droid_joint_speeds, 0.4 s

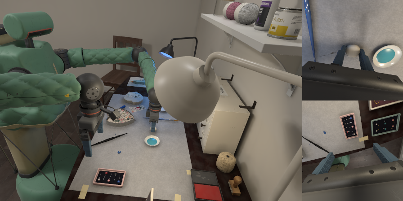R joints -4 115 12 124 114 -81 35, 558 -472 209, 0 0 -100, 0 -100 0, 110. L joints 96 16 -99 94 -85 82 -103, 756 -119 18, 0 0 -100, 0 -100 0, 37. Torso joints 450. Camera 764 -954 667, -3 87 -49, 100 7 6

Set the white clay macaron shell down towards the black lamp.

[0.00, 0.00, 0.00, 0.00, 0.00, 0.00, 0.00, 0.00, -0.01, 0.00, -0.01, 0.00, -0.01, -0.01, 0.00, 0.70, 0.000]
